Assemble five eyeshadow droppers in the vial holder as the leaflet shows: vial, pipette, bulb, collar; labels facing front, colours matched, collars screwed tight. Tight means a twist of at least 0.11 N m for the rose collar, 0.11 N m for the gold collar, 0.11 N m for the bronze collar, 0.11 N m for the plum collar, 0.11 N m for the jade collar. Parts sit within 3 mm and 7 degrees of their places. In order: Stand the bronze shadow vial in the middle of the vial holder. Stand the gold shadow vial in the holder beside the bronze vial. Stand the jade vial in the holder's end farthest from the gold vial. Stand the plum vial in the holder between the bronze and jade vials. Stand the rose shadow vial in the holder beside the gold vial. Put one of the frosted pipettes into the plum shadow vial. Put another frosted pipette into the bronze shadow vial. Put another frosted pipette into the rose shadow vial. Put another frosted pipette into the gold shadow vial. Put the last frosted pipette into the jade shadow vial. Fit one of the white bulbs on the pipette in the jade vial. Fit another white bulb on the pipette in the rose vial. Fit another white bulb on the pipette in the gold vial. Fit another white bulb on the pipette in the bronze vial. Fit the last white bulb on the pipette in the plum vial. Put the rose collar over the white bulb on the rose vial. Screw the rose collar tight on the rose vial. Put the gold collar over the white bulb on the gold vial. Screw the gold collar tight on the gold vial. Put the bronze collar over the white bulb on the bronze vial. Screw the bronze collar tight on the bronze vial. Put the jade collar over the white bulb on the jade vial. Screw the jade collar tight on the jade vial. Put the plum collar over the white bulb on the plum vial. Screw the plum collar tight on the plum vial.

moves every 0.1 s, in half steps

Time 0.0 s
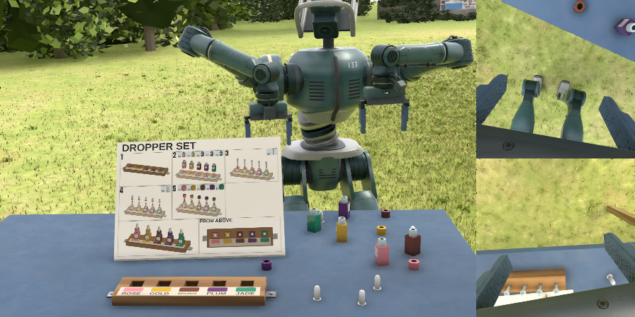C515 R519612702500600500600500509110e463534747 L601601687500600500400500491110e666551726

R500500500500500500460
R500498500500500500460
R500494500500500500460
R499482498500500500460
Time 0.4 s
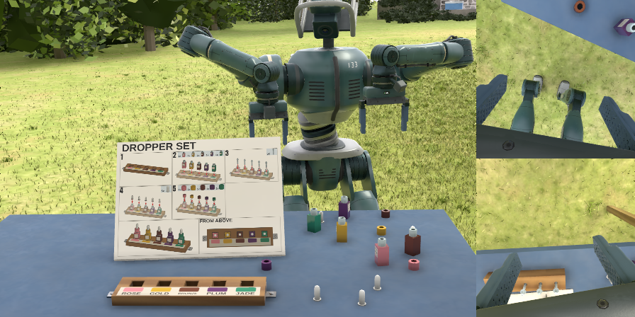C515 R519611702500600500600500509081e463534747 L601601687500600500400500491110e666551726

R499468498500502500460
R497450487497508500467
R494434474497514500500
R487436456494520500500
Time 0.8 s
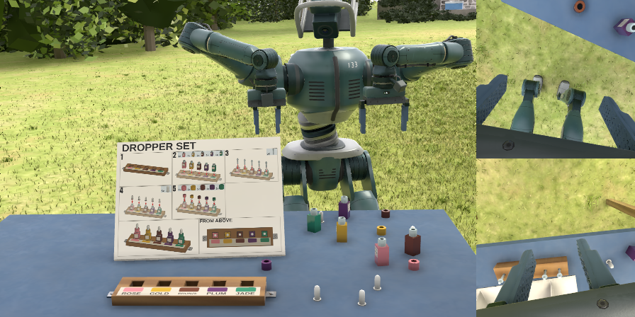C515 R518600698500600499600500502045e464532749 L601601687500600500400500491110e666551726

R481456440494522500500
R473480424496528501500
R464496413497534500500
R460500427497532500500
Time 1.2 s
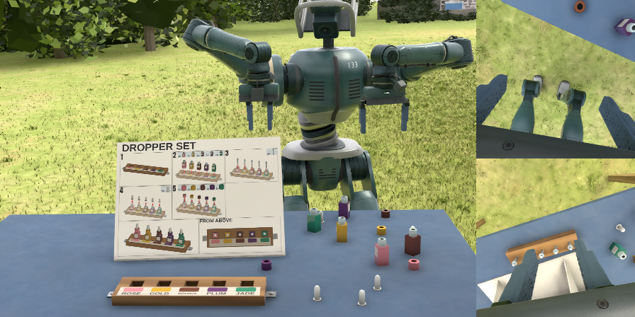C515 R512596682500600496598500481044e468530745 L602601687500600500400500491110e666551726

R458494457498524501500
R455484490498522501500
R446478517500524500500
R438480541503528497500
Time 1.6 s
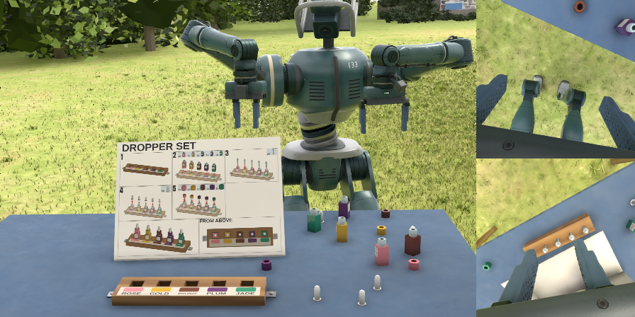C515 R501593681499600496593500464044e466530747 L602601687500600500400500491110e666551726

R432488559506530498500
R435506572506526498500
R442526577506520498500
R457532564504512499500
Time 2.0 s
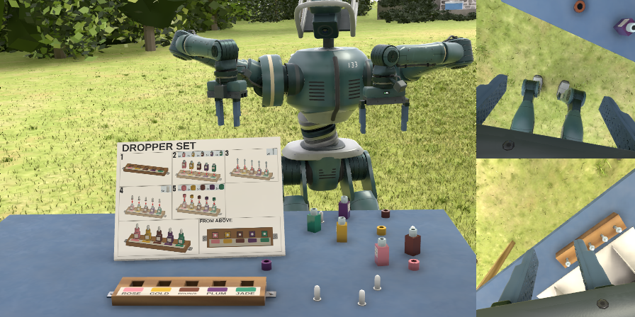C515 R490594694501600499586499450044e455538761 L601601687500600500400500491110e666551726

R474526543503506500500e466552534
R488514523
hold
hold
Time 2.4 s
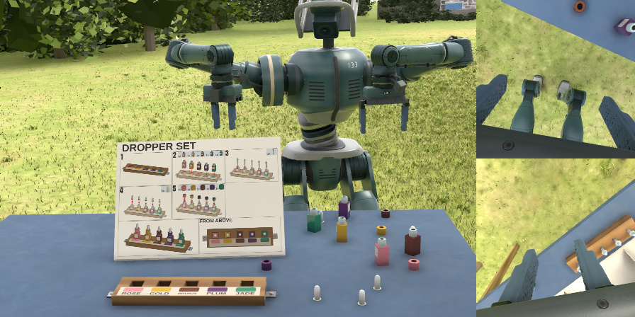C515 R487597700501600500585500447044e450546766 L601601687500600500400500491110e666551726

R500500500
B500499501
B500497506
B499494512
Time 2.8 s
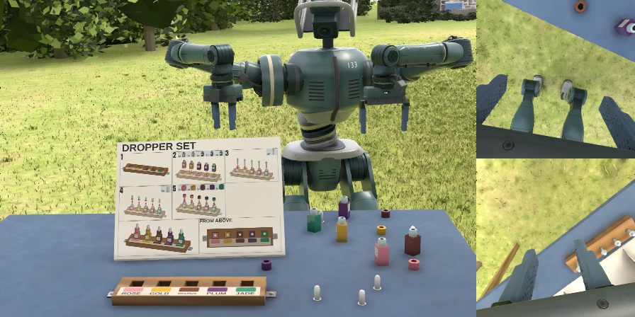C515 R487597699501600501586500448044e450545765 L602601688500600500400500490110e666551726

B499490518
B498487523
B498484529
B498481535
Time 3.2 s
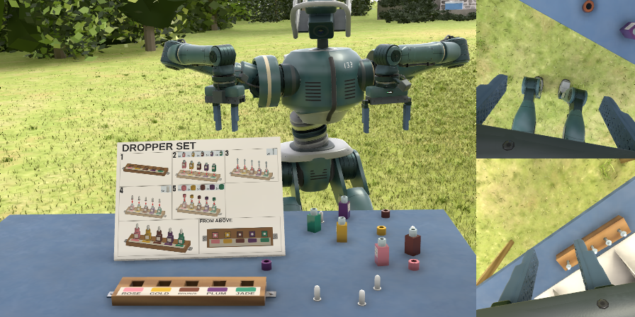C515 R489597693500600501589500455044e447545757 L604601690500600500401500483110e666551733

B498478540
B498476545
B498473550
B498471554
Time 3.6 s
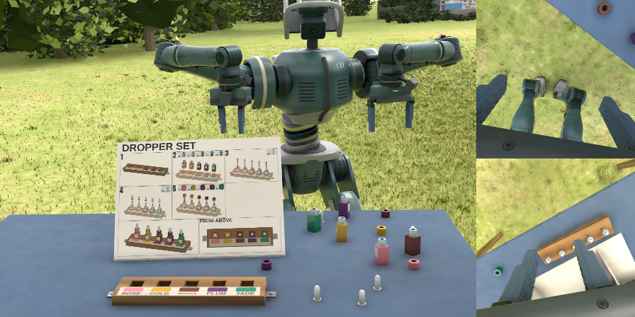C515 R494597682500600501595500467044e444545740 L609601694500600500405500470110e664551744

B497468558
B497467561
B497465565
B498463568
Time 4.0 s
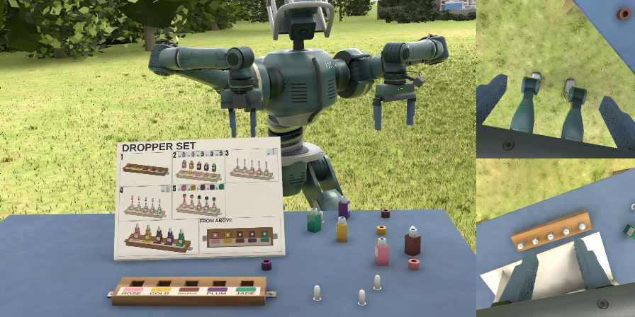C515 R502597668500600501599500485044e443545717 L613601702500600500412500453110e659551760

B498461571
B498460573
B497460574
B497459575
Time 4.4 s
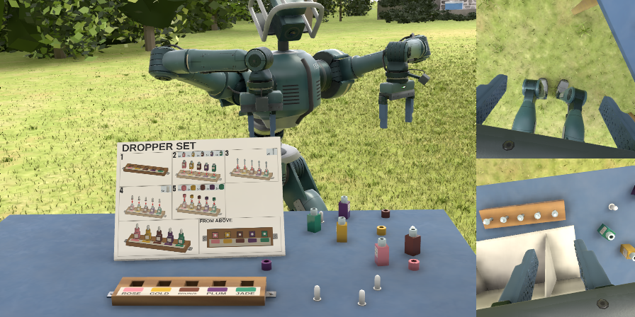C515 R515597654500600501600500506044e447545690 L616601710500600500424500435110e649551777

B497459576
B498459576
B498459576
B497459575
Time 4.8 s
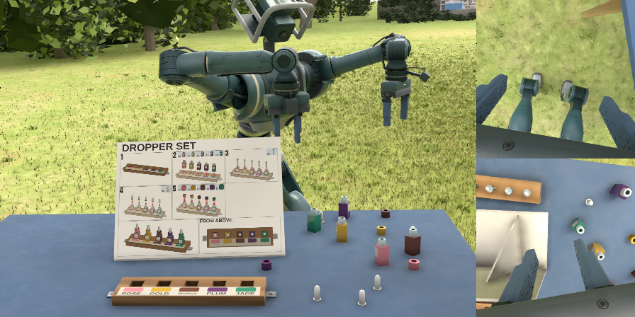C515 R532597643500600501596500528044e457545663 L618601720500600500440500420110e635551792

B497460574
B497461572
B498462570
B498463567
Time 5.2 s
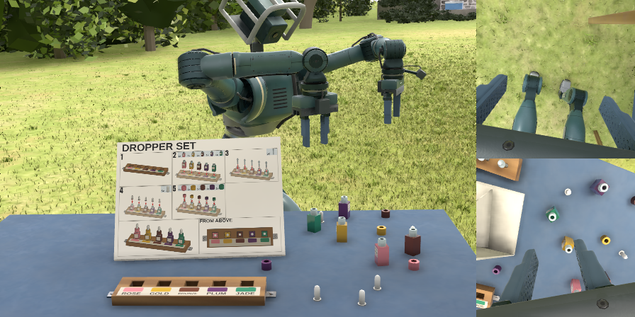C515 R549597636500600501588500548044e472545640 L617601729500600500458500409110e618551804

B497465564
B497467561
B497469557
B498472552
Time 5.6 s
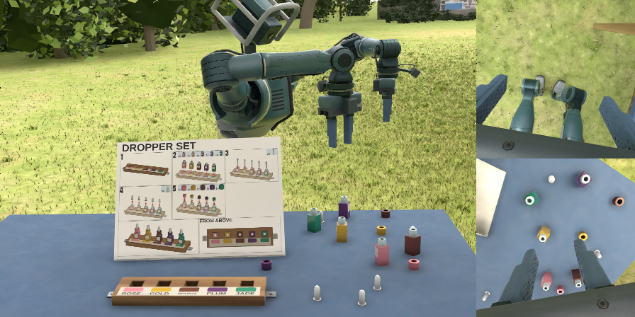C515 R564597633499600501578500562044e488545623 L615601737500600500474500403110e603551811

B498474548
B498477544
B498479539
B498482533
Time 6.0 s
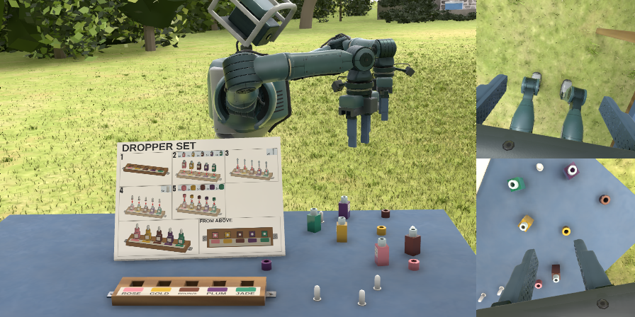C515 R574598633499600501571500571044e502545613 L614601742500600500485500401110e591551814

B498485527
B499488521
B499492516
B499495510
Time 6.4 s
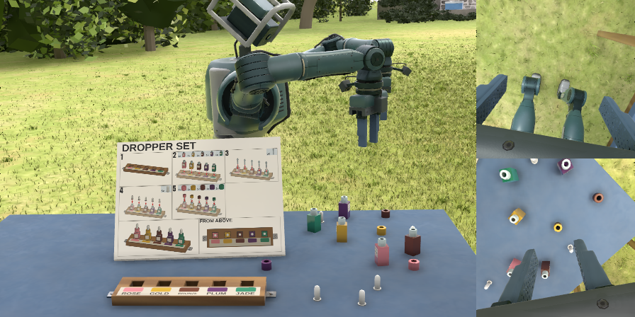C515 R581598633499600501566500575044e510545608 L612601744500600500492500400110e585551815

hold
hold
hold
hold
R500496500 L500496500
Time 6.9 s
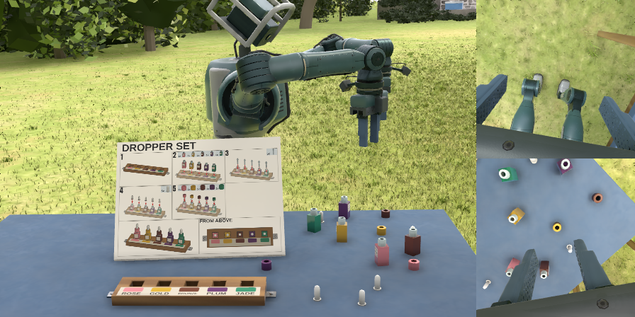C515 R581597633499600501566500576044e510545608 L612601745500600500492500400110e584551815

R500486500e500486500 L500486500e500486500
R500472500e500470500 L500472500e500470500
R500458500e500458500 L500458500e500458500
R500448500e501452502 L500448500e500454500
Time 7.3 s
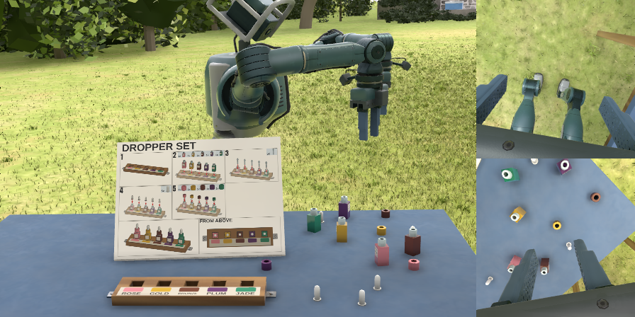C515 R581592633500600501566500576044e510540608 L612596745500600500492500400110e584545815

R500444500e500450503 L500444500e499452498
R500454500e500456500 L500454500e500456500
R500458500e500458500 L500458500e500458500
R500460500e500458500 L500460500e500458500
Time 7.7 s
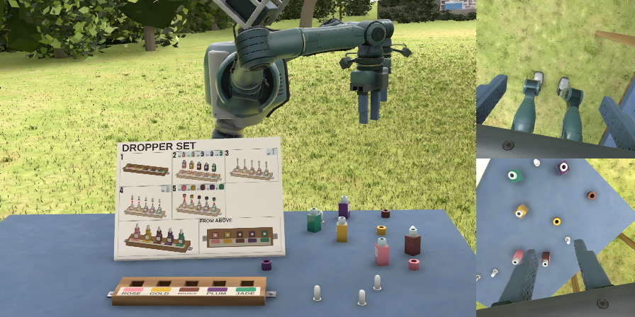C515 R581583633500600501566500576044e510530608 L612586745500600500492500400110e584536815

R500460500e500460500 L500460500e500458500
R498460501e500460500 L500460500e500458500
R500460500e500460500 L500460500e500458500
R500460500e500460500 L500460500e500460500
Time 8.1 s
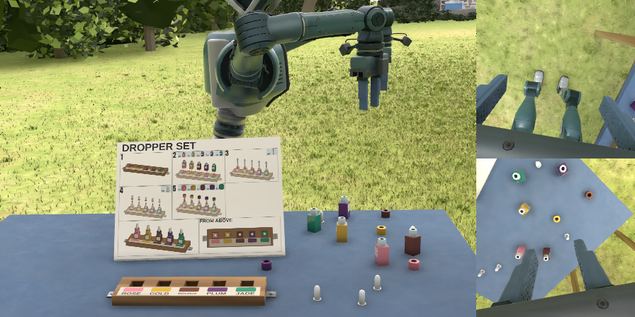C515 R581574633499600501566500576044e510522608 L612577745500600500492500400110e584527815

R500464500e500460500 L500462500e501462502
R500472500e500464497 L500472500e501466502
R500486500 L500488500e501480502
hold
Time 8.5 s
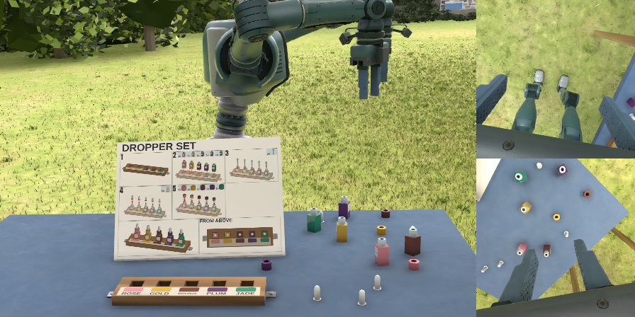C515 R581567633500600501566500576044e510515608 L612571745500600500492500400110e584520815

L500500500
hold
hold
hold
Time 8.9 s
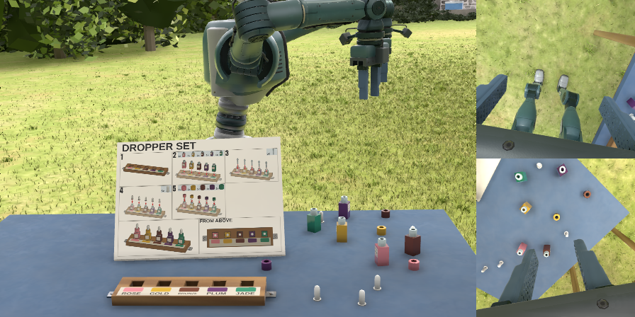C515 R581567633499600501566500576044e510515608 L612571745500600500492500400110e584520815

Re498488504
Re498476510
Re495470512
hold
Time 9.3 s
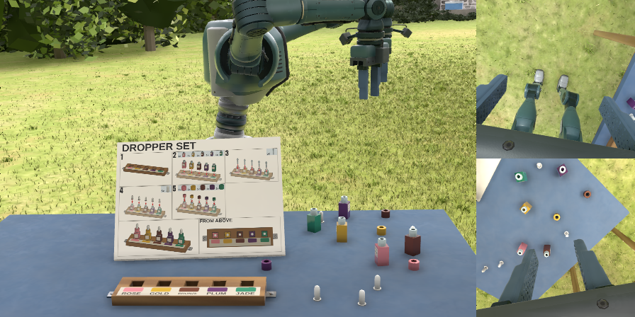C515 R581567633499600501566500575044e510511609 L612571745500600500492500400110e584520815

hold
R496508493
R489518481e485510494
R479532460500502500500e471528488
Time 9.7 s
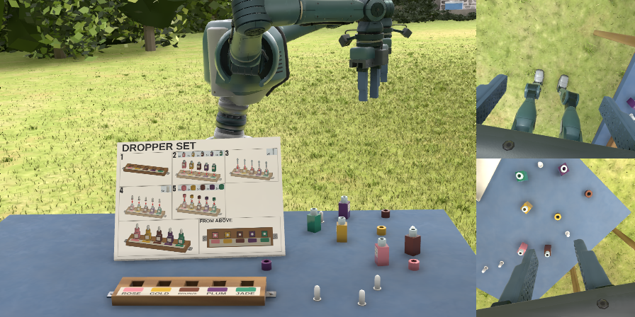C515 R580569632499600501566500575044e508512609 L612571745500600500492500400110e584520815

R471546441499506498500e458556478
R469558429499506498500e455574475
R480568423497508500500e466564481
R496578417496508498500e484544490
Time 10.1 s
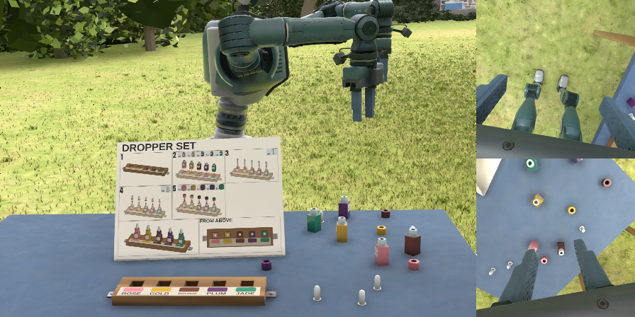C515 R575578620501600501568499573044e500524605 L612571744500600500492500400110e584520815

R519584416496510498500e508546491
R537584419496512498500e525584487
R545576429497512500500e541642489
R548566442500510500500e552660503
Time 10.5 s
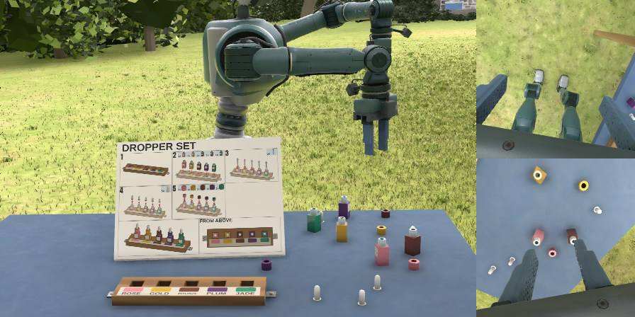C515 R579595604502600499573500568044e504542602 L612571745500600500492500400110e584520815

R552560453500510500500e563628515
R563554466498510501500
R566556476498510501500
R557572486501510502500
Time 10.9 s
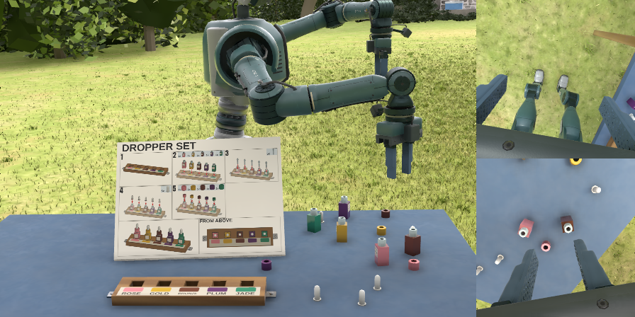C515 R591607595501600499578500563044e519565607 L612571745500600500492500400110e584520815

R541588489501508502500
R523602494500508500500
R515602496500508500500
R506584498
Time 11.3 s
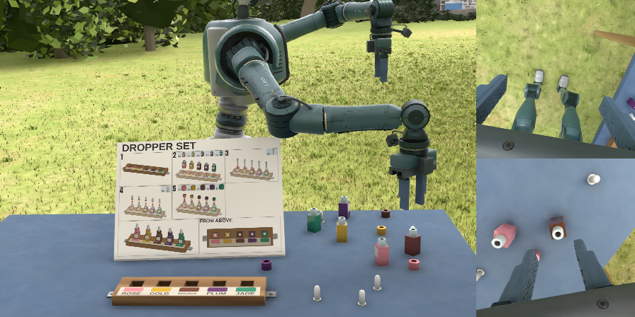C515 R599628593500600500582500558044e526573612 L612571745500600500492500400110e584520815

R502558499
R499528498499502498500
hold
hold
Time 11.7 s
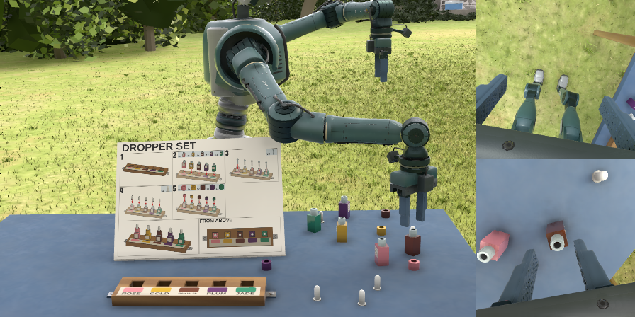C515 R599636593500600500582500557044e527576613 L612571745500600500492500400110e584520815

hold
hold
R503522500500498500500
R503542500
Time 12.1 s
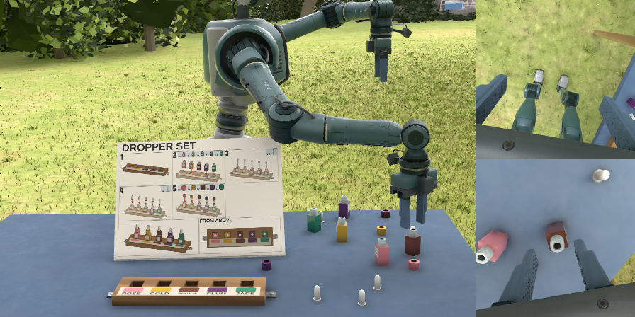C515 R599637593500600500582500557044e527576613 L612571745500600500492500400110e584520815

R503554500
R503552500
R501542502
R501530502
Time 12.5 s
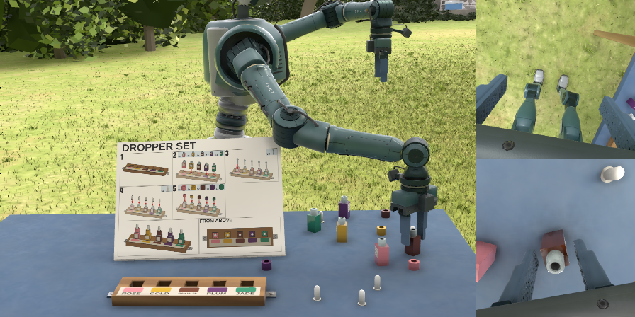C515 R600649593500600500582500558044e530580616 L612571745500600500492500400110e584520815

R499516498
hold
hold
R500500500500500500472
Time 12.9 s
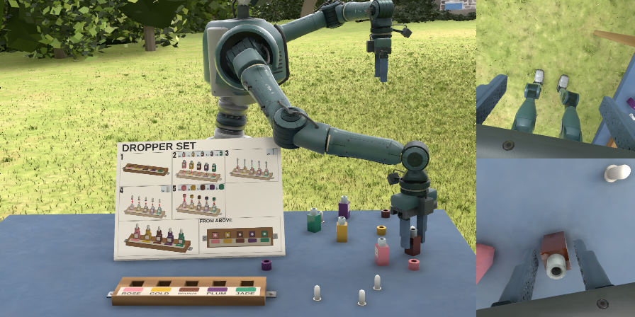C515 R600650593500600500582500558044e530580617 L612571745500600500492500400110e584520815

hold
hold
hold
hold
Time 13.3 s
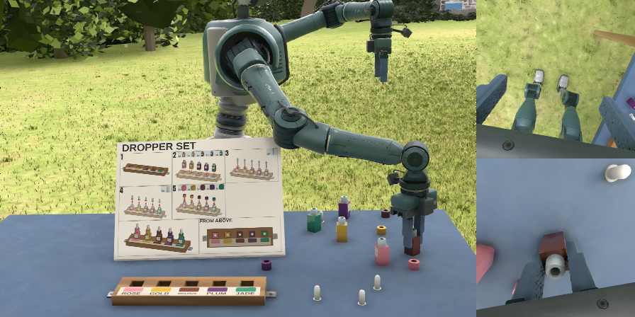C515 R600650593500600500582500558025e530580617 L612571745500600500492500400110e584520815

hold
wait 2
R500476500e495498497
R499450498
R489426491500502500500
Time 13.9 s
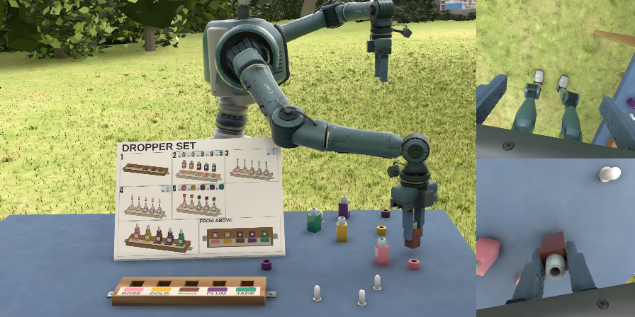C515 R600643593500600500582500558025e529579616 L612571745500600500492500400110e584520815

R479414484500506500500
R464420476500514500500
R449438464501520502500
R432464450501528502500
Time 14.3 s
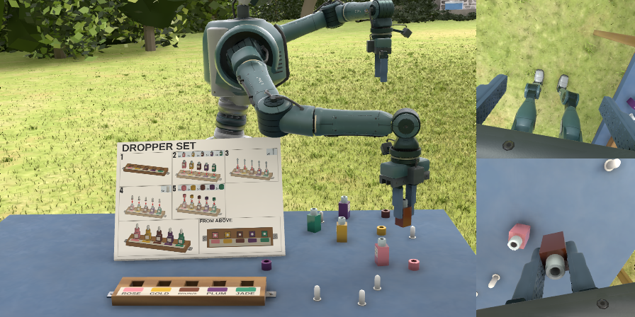C515 R591629587500600500588500548025e521571609 L612571745500600500492500400110e584520815

R419482440500536500500
R408496437500546500500e427446475
R402502436500552500500e434410474
R399506441500556500500e458358475
